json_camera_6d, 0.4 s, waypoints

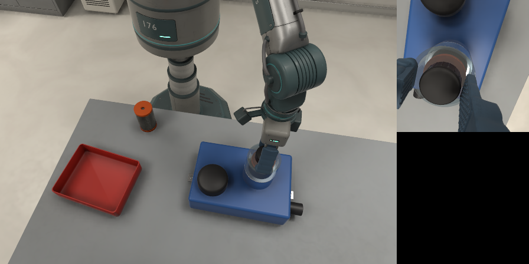R 160 32 672, 3 52 85, 23 -83 51, 53. Base. Camera 790, -3 -52 -85
{"arm": {"position": [0.160, 0.032, 0.672], "rotation": [-0.973, -0.181, 0.143, 0.229, -0.832, 0.506], "gripper": 0.053}, "base": [0.000, 0.000, 0.000]}

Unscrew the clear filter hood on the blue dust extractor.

{"arm": {"position": [0.178, 0.046, 0.664], "rotation": [-0.352, -0.792, 0.499, 0.935, -0.317, 0.157], "gripper": 0.053}, "base": [0.000, 0.000, 0.000]}
